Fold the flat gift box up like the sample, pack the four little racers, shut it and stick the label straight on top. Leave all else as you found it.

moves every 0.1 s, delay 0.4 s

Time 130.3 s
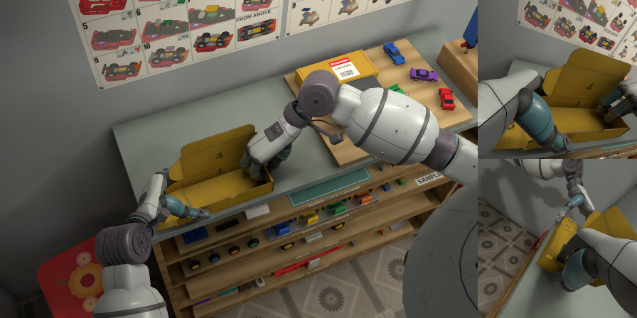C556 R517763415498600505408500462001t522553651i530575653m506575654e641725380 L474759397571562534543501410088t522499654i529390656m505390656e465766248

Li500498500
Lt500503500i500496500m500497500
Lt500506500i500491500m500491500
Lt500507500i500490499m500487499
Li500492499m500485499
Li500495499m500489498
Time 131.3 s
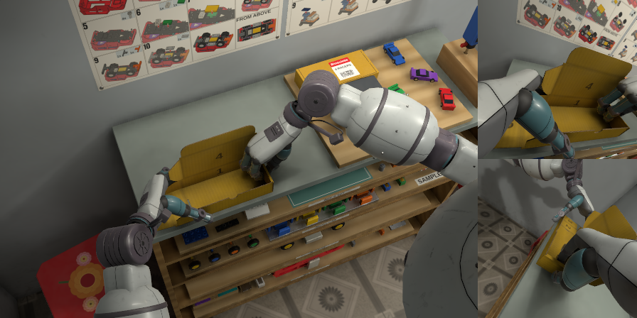C556 R517763415498600505408500462001t522554651i529575653m506575654e641725380 L475760397571562534543501410113t521509653i529376655m506374655e466766248

L500499500t500502499i500500499m500502500
L498497500t500503499i500497499
L489492496t500499500i500499500m500499500
L480487492t500504499i500498499m500499500
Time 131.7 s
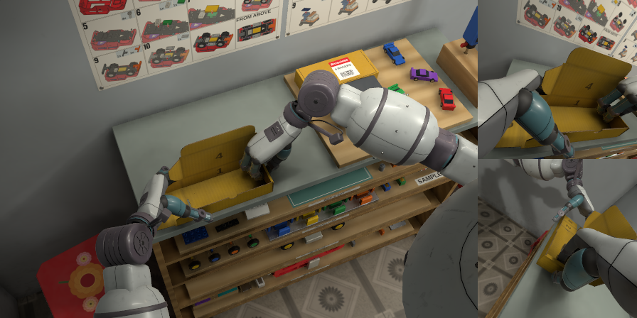C556 R517763415498600505408500462001t522554651i529575653m506575654e641725380 L475760397571562534543500410111t521506654i530376655m506374654e466766248

L475484490
L476485491t500505499
L486490494i500499500
hold
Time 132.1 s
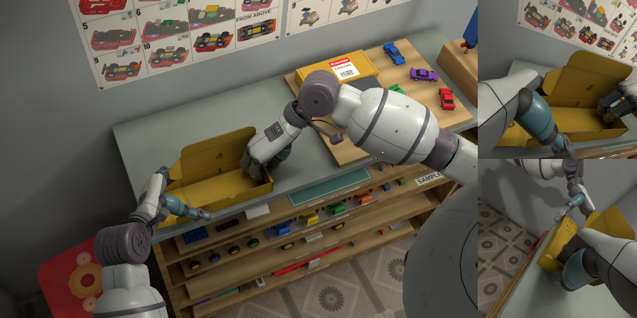C556 R517763415498600505408500462001t522554651i529575654m506575654e641725380 L473758396571562534543500410107t521504654i530377655m506377654e464765247

hold
hold
hold
hold
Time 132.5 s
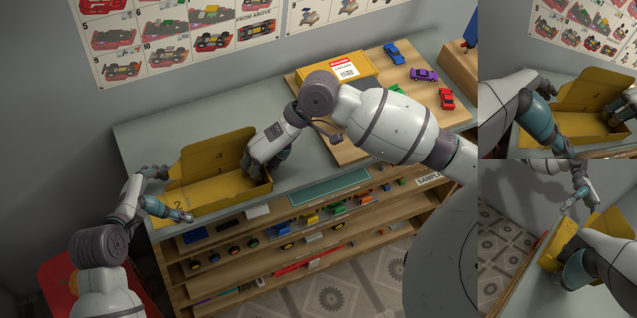C556 R517763415498600505408500462001t522554651i529575654m506575654e641725380 L464752392571562534543501410111t521508653i530376654m506376654e458762245

hold
R500499500
hold
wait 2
L493482498501504504500t500499500i500502500m500502500
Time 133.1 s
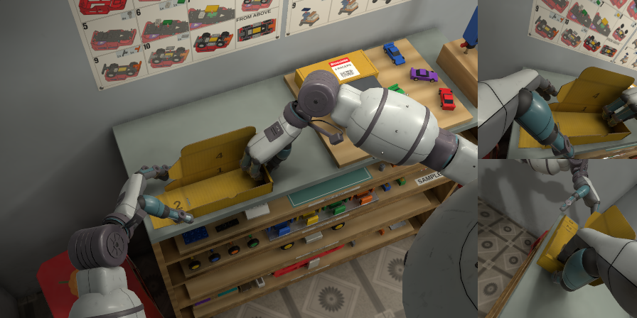C556 R517763415498600505408500462001t522554651i529575654m506575654e641725380 L465752392571562534543500410111t521508653i530376655m506376654e458762245

L487463496504508510500t500495500i500505500m500506500
L486450493507514517500t500492500i500508500m500509500e460476510
L493451490508518521500t500490500i500509500m500510500
L507458488509520523500t500490500i500510500m500511500
